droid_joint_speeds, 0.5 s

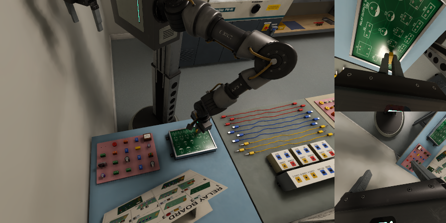R joints 161 -12 -126 107 -14 52 -157, 354 61 514, 0 0 -100, -34 94 0, 110. L joints 62 96 -127 124 -33 -28 -91, 115 524 67, -8 2 -100, -23 -97 0, 10. Torso joints 922. Camera 560 717 813, -43 -42 -80, -74 67 5

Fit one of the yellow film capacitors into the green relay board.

[0.00, 0.00, 0.00, 0.00, 0.00, 0.00, 0.00, 0.00, -0.16, 0.10, -0.06, -0.06, 0.28, 0.03, -0.63, 0.93, 0.000]
